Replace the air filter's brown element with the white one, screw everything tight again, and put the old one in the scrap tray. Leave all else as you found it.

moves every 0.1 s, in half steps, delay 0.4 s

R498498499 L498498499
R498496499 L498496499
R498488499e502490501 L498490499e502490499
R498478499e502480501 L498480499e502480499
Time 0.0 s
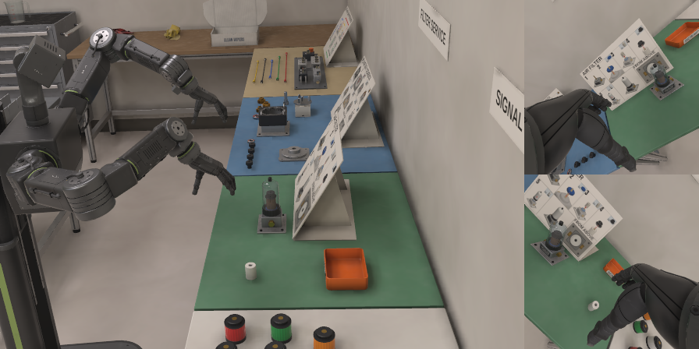C525 R459685631500600500600500507081t513490603i518589604m503590605r489590602l476588586e397651564 L449673734500600500400500493081t513510603i518411604m503411605r489410602l476412586e364618777

R498466499e502468501 L496466501e502466499
R498456499e502458501 L496456501e502456499
R498446499e501450502 L496444499e502450499
R496436499e501444502 L498436499e502446499
R496436501e501442502 L498436499e502446499
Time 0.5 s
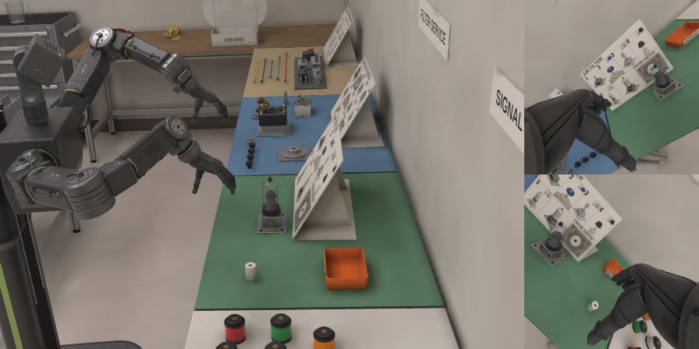C525 R459684631500600500600500507081t513490603i518589604m503590605r489590602l476588586e397650564 L449672734500600500400500493081t513510603i518411604m503411605r489410602l476412586e364616777

R498438501e501444502 L498438499e502444499
R498442501e501444502 L498442499e502444499
R498444499e501446502 L498442499e502444499
R498444499e502446501 L498444499e502446499
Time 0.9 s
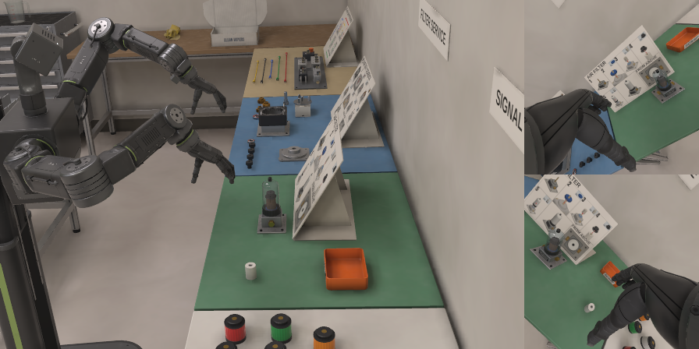C525 R459675631500600500600500507081t513490603i518589604m503590605r489590602l476588586e397642564 L449663734500600500400500493081t513510603i518411604m503411605r489410602l476412586e364608777

R498448499e502448501 L498446499e502448499
R498446499e502448501 L498446499e502448499
R498448499e502448501 L498448501e502448499
R498444499e502448501 L498446501e502446499
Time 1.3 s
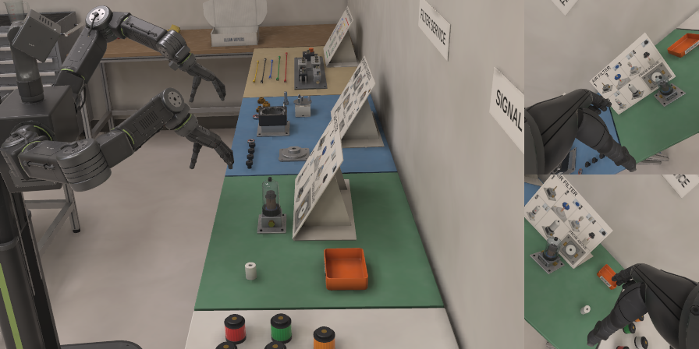C525 R459665631500600500600500507081t513490603i518589604m503590605r489590602l476588586e397632564 L449653734500600500400500493081t513510603i518411604m503411605r489410602l476412586e364599777

R496448499e502448501 L496448501e502446499
R496446499e502448501 L496444499e502446499
R496446499e501446502 L496444499e502448499
R498446499e501448502 L498446499e504450499
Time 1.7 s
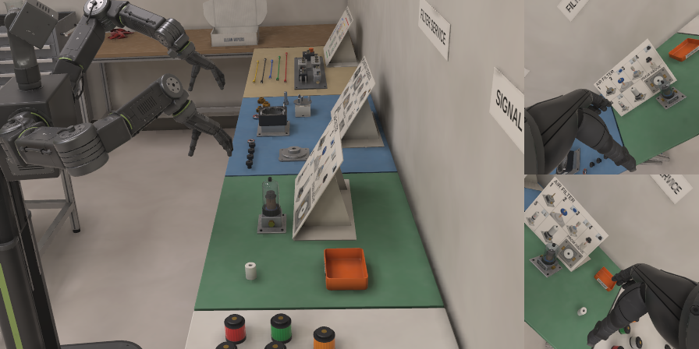C525 R459656631500600500600500507081t513490603i518589604m503590605r489590602l476588586e397623564 L449644734500600500400500493081t513510603i518411604m503411605r489410602l476412586e364590777

R498446501e501448502 L498448499e504450499
R498448501e503450503 L498448499e504448499
R498446501e501448502 L498446499e502446499
R498448499e502448501 L498448499e502448499
